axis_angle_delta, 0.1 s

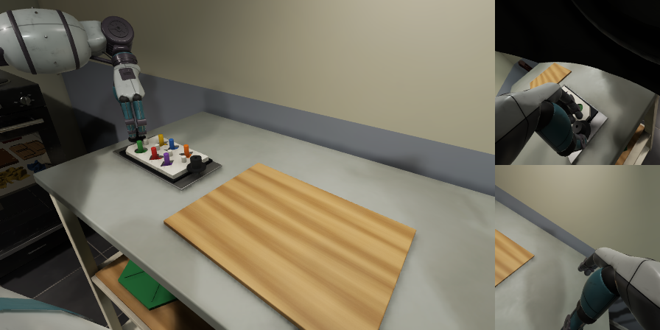R 383 -623 231, 1 0 -100, 94 -34 0, 119, tips 21 -14 152, 30 130 154, 6 130 155. L 752 227 62, 0 1 -100, 64 77 0, 34, tips 22 -31 153, 33 -85 154, 9 -85 155. Camera 175 -281 362, 83 24 -51, 29 -96 3

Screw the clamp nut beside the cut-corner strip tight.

right position: 0.0 0.0 0.0; thumb: 0.0 0.0 0.0; index: 0.0 0.0 0.0; middle: 0.0 0.0 0.0
left position: 0.0 0.0 0.0; gripper: 2.7; thumb: 0.0 -0.5 0.0; index: 0.0 0.3 0.0; middle: 0.0 0.5 0.0
